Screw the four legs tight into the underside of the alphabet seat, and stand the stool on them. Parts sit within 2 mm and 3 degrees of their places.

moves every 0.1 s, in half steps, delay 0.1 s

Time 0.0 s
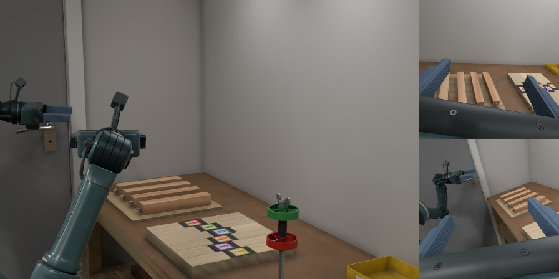C511 R448554537480506598598503520110e427615462 L400562658598506519519503402110e308622657

hold
R500496500 L500496500
R500488500e500488500 L500488500e500488500
R500476500e498476499 L500476500e501476498
R500466500e498464499 L500466500e499466498
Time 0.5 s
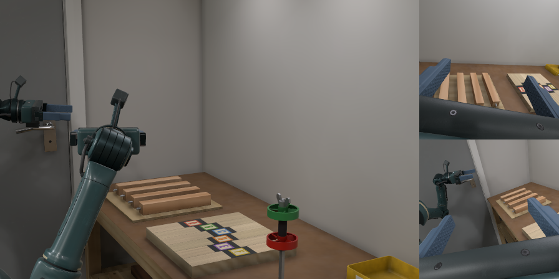C511 R448552537480506598598503520110e427614462 L400560658598506519519503402110e308621658

R500456500e502458501 L500456500e499456502
R500446500e506450502 L500446500e502446509
R500448500e504450501 L500448500e502448507
R500456500e500456500 L500454500e499454502
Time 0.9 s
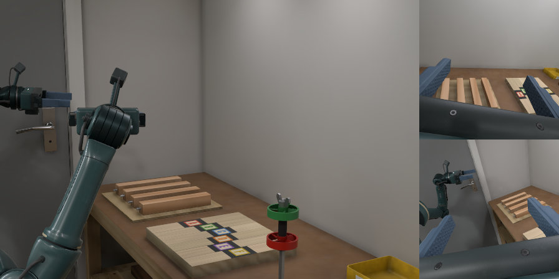C511 R448541537480506598598503520110e427605462 L400550658598506519519504402110e308611659

R500458500e498458499 L500458500e501458498
R500458500e500458500 L500458500e501458498
R500456500e500456500 L500456500e500458500
R500456500e500456500 L500456500e500456500
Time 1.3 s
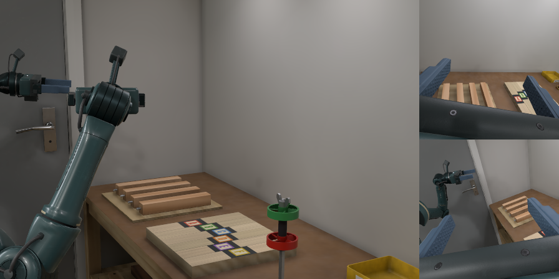C511 R448532537480506598598503520110e427596462 L400541658598506519519503402110e308602659

R500456500e500456500 L500456500e500456500
R500458500e500458500 L500458500e500458500
R500460500e500458500 L500458500e500458500
R500460500e498460499 L500460500e501460498
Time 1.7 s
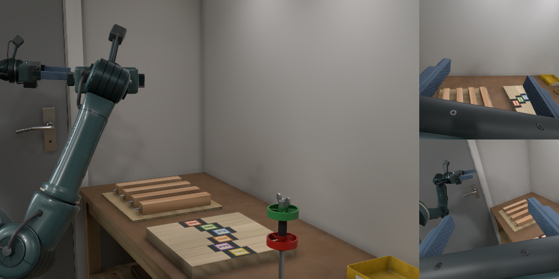C511 R448523537480506598598503520110e427586462 L400532658598506519519503402110e308593659

R500458500e498458499 L500458500e501460498
R500456500e500456500 L500458500e501458498
R500456500e500456500 L500456500e500456500
R500460500e498458499 L500460500e499460498
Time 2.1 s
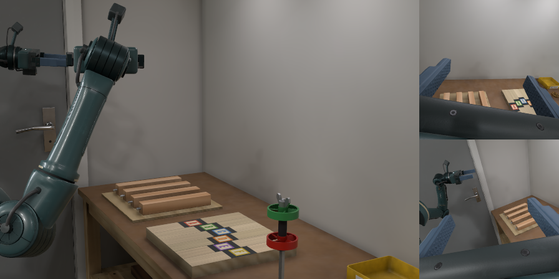C511 R448514537480506598598503520110e427577462 L400523658598506519519504402110e308584659

R500466500e494464498 L500466500e498466493
R500478500e494474498 L500476500e498478491
R500490500
L500498500
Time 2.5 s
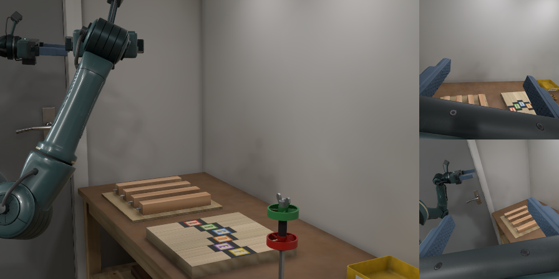C511 R448508537480506598598503520110e426570462 L400516658598506519519504402110e308576657

hold
hold
hold
R507510498497504503460 L508512494497500503460
R513524498493508508460 L518526487493500508460
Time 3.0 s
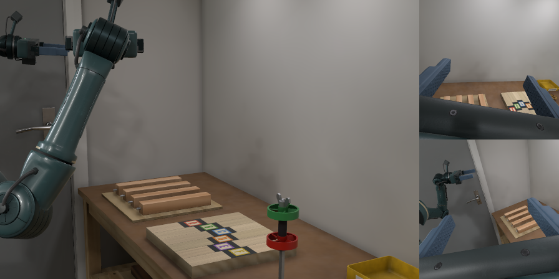C511 R448508537480506598598503520110e426569462 L400516658598506519519503402110e308576657

R523546494490512514460 L534548475487502515460
R529564492484518518460 L545566465484502520460
R536574490481522522460 L553578459481502524460
R536578490481522524460 L554582457478500525460
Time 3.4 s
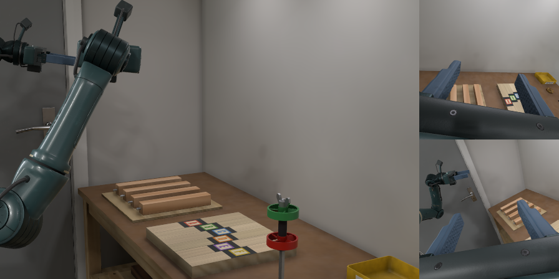C511 R453517536488512599599513510077e423572457 L406526653597518517518497402078e308574659

R538580490481522524460 L554584457478500525460
R539582488481524524460 L554584457478502525460
R537582488481524524460e476510476 L555584455478502525460
R537580488481524524460e480506482 L555584455478502525460
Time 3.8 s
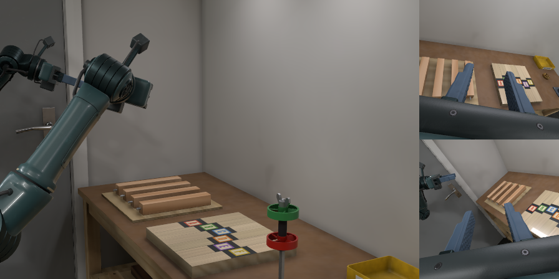C511 R461534533501524597595530491041e417574450 L418543644592537512518485403042e313568664

R537580488479522523500e484502483 L555586453478502525467
R537582488479522523500 L555586453478502527500
R535582487481524524500 L553584453478502527500
R535580487481524524500 L553582455478502525500
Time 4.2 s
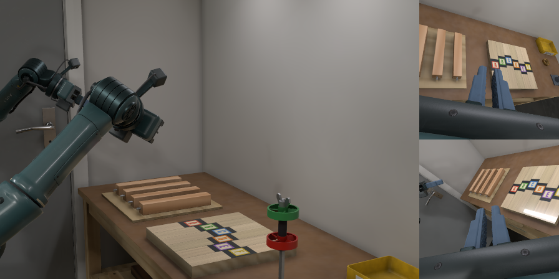C511 R468551531512539591585543471005e413575446 L430560634584555503521474406006e329573661

R535580485481524524500 L553582455478502525500
R535580485480524525500 L553582453478502525500
R534582485480524525500 L553580453478502525500
R534580485479522523500 L551580452478500525500
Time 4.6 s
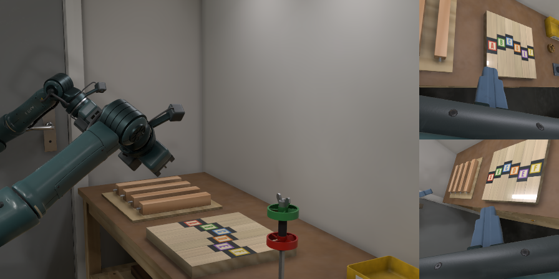C511 R476568528518554582569553450000e412575444 L441577624572569492525464410000e343579654

R534580485479522523500 L551578454478500525500
R533578487481524524500 L551578454479502523500
R534580485481524524500e512508524 L550576456479502523500
R534578485481522522500 L545570459479500521500
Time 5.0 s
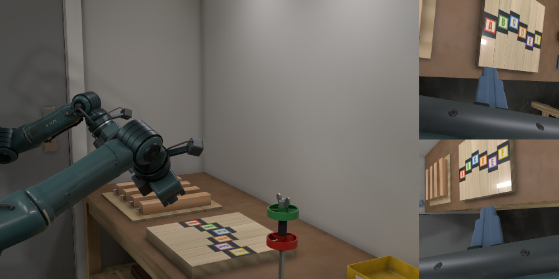C511 R483585525520568570550555433000e414574446 L452594613558579480532456416000e355583645

R531576486481522522500 L534552470485500516500
R527570487482520520500 L522534481491500510500
R520552489485516516500 L511514491
R514534494491510510500
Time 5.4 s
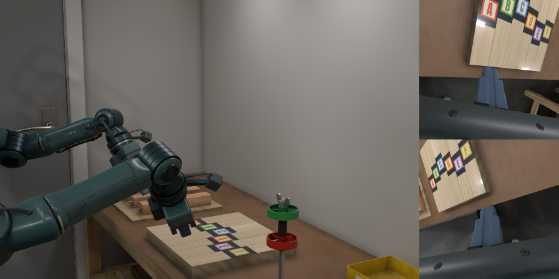C511 R490601522518580558529552419000e417576452 L460606606547583471537451421000e363584638

R507516496494506505500 L500500500500500500500
hold
R500500500
hold
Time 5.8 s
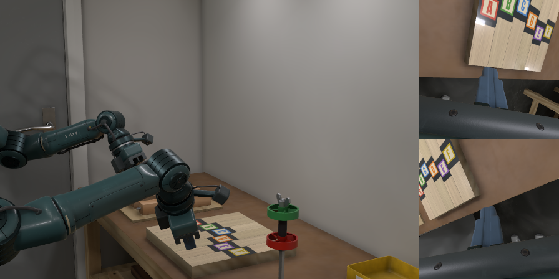C511 R492606521516583553522549416000e419575455 L460606606546583470537451421000e364584637

R500500500 B501500500
B507500502
B519500505
B533500509
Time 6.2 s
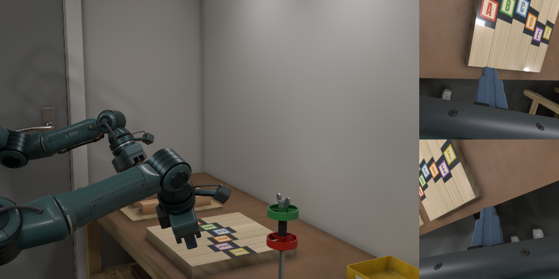C511 R493606522517583553523549416000e420576455 L461606607547583470538451421000e365584638

B545500513
B554501516
B561501518
B564501518
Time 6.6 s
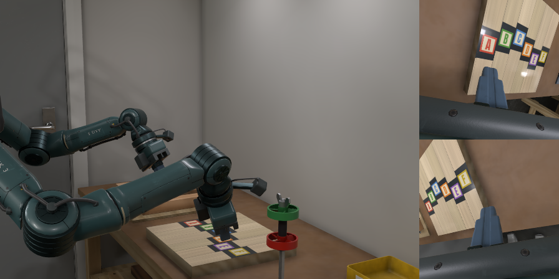C511 R512606535514583553526549417000e439576464 L477606619548583472541451423000e377584645

B564501518
B560501517
B553501515
B543500512
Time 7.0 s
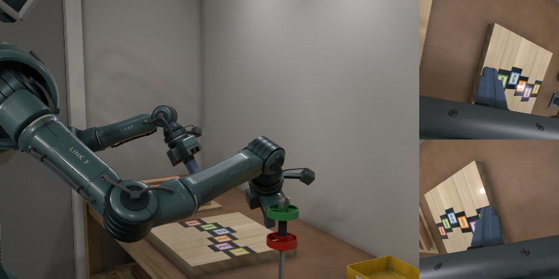C511 R537606555511583554530549418000e467576480 L497606636549583475545451425000e396584657

B532500509
B519500506
hold
hold
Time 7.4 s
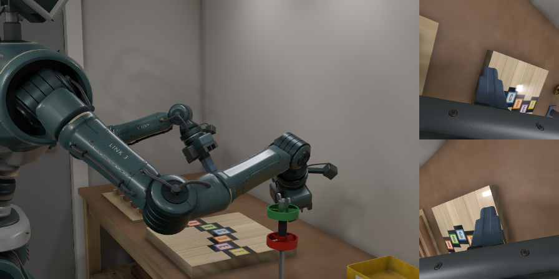C511 R548606564510583554532549419000e483575489 L507607645550583476547451426000e407584664

hold
hold
hold
hold
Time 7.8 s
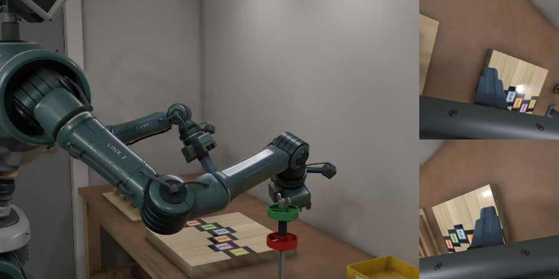C511 R547606563510583554532549419000e482576489 L506606644550583476546451426000e406584664

hold
R497518503 L502516492
R493540508 L503536484
R489564516 L504560472
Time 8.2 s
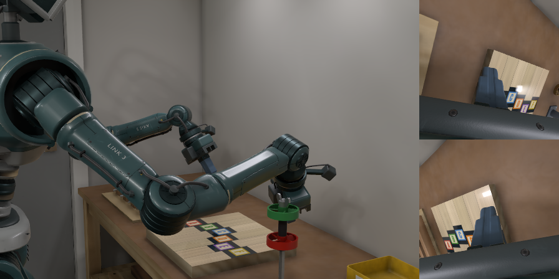C511 R547608564510583554532549419000e482576489 L506608643550583476546451426000e406584664

R487576517 L505570468
R487570515 L506564471
R491550510 L504546478
R496526507 L501524490
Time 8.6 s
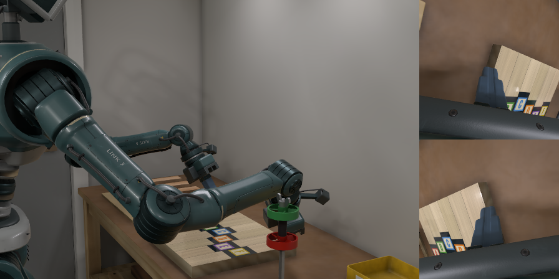C511 R545623567510583554532549419000e479581491 L507621637550583476547451426000e405589659

R498510501500498500500
R500500500 L500500500
L500500500500502500500
hold
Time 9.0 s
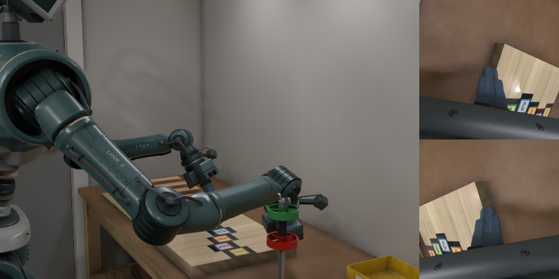C511 R544625568510583554533549419000e479582492 L507623636550583476546451426000e405589658

hold
R500516500502502501500 L501516496
R500532500 L504534493
R498536501 L502538492
